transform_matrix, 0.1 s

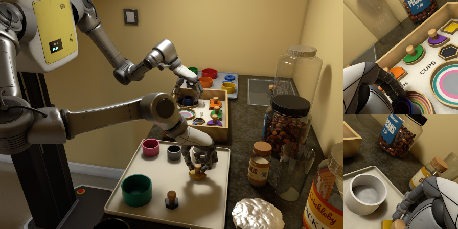R 705 -297 44, 0 0 -100, 96 27 0, 17, tips 16 33 134, 25 66 135, 6 67 135, -11 44 69. L 593 168 42, -1 2 -100, -100 0 1, 53, tips 13 -16 134, 26 -85 135, 7 -86 135, -11 -44 66. Base. Camera 783 -948 573, -20 85 -48, 97 22 -1
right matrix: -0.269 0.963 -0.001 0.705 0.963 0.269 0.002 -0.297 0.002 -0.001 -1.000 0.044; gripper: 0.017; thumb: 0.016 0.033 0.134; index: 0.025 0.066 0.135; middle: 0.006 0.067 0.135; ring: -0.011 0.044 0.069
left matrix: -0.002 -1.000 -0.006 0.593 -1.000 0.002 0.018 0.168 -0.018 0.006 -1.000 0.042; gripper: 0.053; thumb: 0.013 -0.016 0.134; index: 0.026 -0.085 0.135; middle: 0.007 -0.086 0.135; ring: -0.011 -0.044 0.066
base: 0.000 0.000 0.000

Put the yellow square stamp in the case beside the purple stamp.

right matrix: -0.273 0.962 -0.001 0.705 0.962 0.273 0.002 -0.296 0.002 0.000 -1.000 0.066; gripper: 0.002; thumb: 0.016 0.038 0.133; index: 0.025 0.063 0.134; middle: 0.006 0.063 0.134; ring: -0.011 0.044 0.066
left matrix: -0.002 -1.000 -0.006 0.593 -1.000 0.002 0.018 0.169 -0.018 0.006 -1.000 0.063; gripper: 0.056; thumb: 0.012 -0.014 0.134; index: 0.026 -0.087 0.135; middle: 0.007 -0.088 0.135; ring: -0.011 -0.043 0.070
